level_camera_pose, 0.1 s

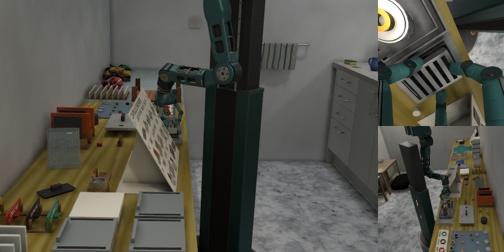R -65 544 1938, 20 98 0, 54 -11 -84, 54, tips 0 -41 152, 21 12 149, -36 21 152. Base. Camera 620, 1 27 96, 100 -3 0
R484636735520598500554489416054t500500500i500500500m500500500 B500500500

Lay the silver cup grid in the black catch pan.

R484636734520598500554489416039t500513497i500500499m515491496
